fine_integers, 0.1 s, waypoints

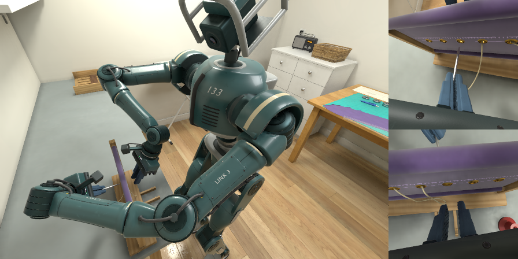R 376 -30 118, 48 -6 -88, 11 -99 12, 17. L 494 -13 144, -43 -51 -75, 1 83 -56, 3. Base. Camera 413 451 685, -40 -69 -60, -87 48 3
37553,-3003,11756,29499,2049,7433,1656,49420,-1330,14385,-1851,-25974,7944,256,0,0,0

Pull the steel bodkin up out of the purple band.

38272,-2944,11956,29513,2097,7450,1656,48701,-1390,14185,-1802,-25955,7923,44,-60,-9,1
